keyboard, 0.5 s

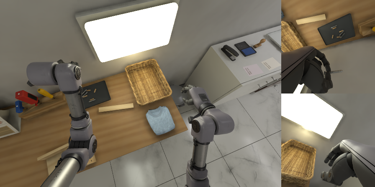R 227 585 251, -19 90 38, -6 -40 92, 23, tips 15 28 124, 22 66 125, 5 66 125, -11 40 66, -27 38 60. L -356 474 364, -48 26 84, -43 -90 3, 0, tips 15 -39 108, 21 -53 109, 5 -45 65, -12 -42 57, -28 -39 52. Base. Head 0 66. Camera 1608, 0 91 41, 100 0 0

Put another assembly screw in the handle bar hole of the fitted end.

B -103 -67 0.7
